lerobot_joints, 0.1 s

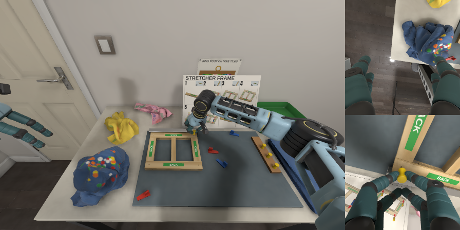R joints 75 42 -80 90 70 -78 -52, 567 -181 861, 24 5 -97, -19 98 0, 6, tips 18 -12 131, 19 10 131, -19 5 130, -19 -8 130. L joints 118 77 -91 107 -76 113 -58, 399 372 1082, 0 0 -100, 0 -100 0, 112, tips 19 66 131, 19 -66 131, -19 -66 131, -19 66 131. Torso joints 650. Base. Camera 137 -11 1357, 74 -11 -66, -14 -99 0
{"right_j1.pos": 74.6, "right_j2.pos": 41.8, "right_j3.pos": -80.0, "right_j4.pos": 90.4, "right_j5.pos": 70.1, "right_j6.pos": -78.3, "right_j7.pos": -52.2, "right_grip.pos": 5, "right_thumb_x.pos": 18.5, "right_thumb_y.pos": -11.7, "right_thumb_z.pos": 130.8, "right_index_x.pos": 18.6, "right_index_y.pos": 10.3, "right_index_z.pos": 130.8, "right_middle_x.pos": -18.6, "right_middle_y.pos": 5.0, "right_middle_z.pos": 130.5, "right_ring_x.pos": -18.6, "right_ring_y.pos": -7.6, "right_ring_z.pos": 130.4, "left_j1.pos": 117.7, "left_j2.pos": 77.3, "left_j3.pos": -90.8, "left_j4.pos": 106.9, "left_j5.pos": -75.8, "left_j6.pos": 113.0, "left_j7.pos": -57.5, "left_grip.pos": 100, "left_thumb_x.pos": 18.6, "left_thumb_y.pos": 66.1, "left_thumb_z.pos": 131.0, "left_index_x.pos": 18.6, "left_index_y.pos": -66.1, "left_index_z.pos": 131.0, "left_middle_x.pos": -18.6, "left_middle_y.pos": -66.1, "left_middle_z.pos": 131.0, "left_ring_x.pos": -18.6, "left_ring_y.pos": 66.1, "left_ring_z.pos": 131.0, "t1.pos": 649.8, "forward.pos": 0.0, "left.pos": 0.0, "turn_left.pos": 0.0}

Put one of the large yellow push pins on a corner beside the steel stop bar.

{"right_j1.pos": 73.9, "right_j2.pos": 41.7, "right_j3.pos": -80.2, "right_j4.pos": 90.1, "right_j5.pos": 69.6, "right_j6.pos": -77.6, "right_j7.pos": -52.2, "right_grip.pos": 0, "right_thumb_x.pos": 18.5, "right_thumb_y.pos": -8.1, "right_thumb_z.pos": 129.5, "right_index_x.pos": 18.6, "right_index_y.pos": 3.8, "right_index_z.pos": 128.1, "right_middle_x.pos": -18.6, "right_middle_y.pos": 0.4, "right_middle_z.pos": 128.3, "right_ring_x.pos": -18.6, "right_ring_y.pos": -2.9, "right_ring_z.pos": 128.3, "left_j1.pos": 117.7, "left_j2.pos": 77.3, "left_j3.pos": -90.8, "left_j4.pos": 106.9, "left_j5.pos": -75.8, "left_j6.pos": 113.0, "left_j7.pos": -57.5, "left_grip.pos": 100, "left_thumb_x.pos": 18.6, "left_thumb_y.pos": 66.1, "left_thumb_z.pos": 131.0, "left_index_x.pos": 18.6, "left_index_y.pos": -66.1, "left_index_z.pos": 131.0, "left_middle_x.pos": -18.6, "left_middle_y.pos": -66.1, "left_middle_z.pos": 131.0, "left_ring_x.pos": -18.6, "left_ring_y.pos": 66.1, "left_ring_z.pos": 131.0, "t1.pos": 649.9, "forward.pos": 0.0, "left.pos": 0.0, "turn_left.pos": 0.0}
